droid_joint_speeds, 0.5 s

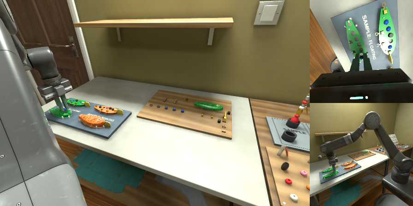R joints -59 48 61 0 71 -19, 435 490 57, 0 0 -100, 98 -22 0, 11. Torso joints 338. Base. Camera 67 -121 421, 78 34 -53, 38 -93 -3

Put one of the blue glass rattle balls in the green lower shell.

[0.00, 0.02, 0.02, 0.00, -0.04, 0.00, 0.92, 0.000, 0.000, 0.000, 0.000]
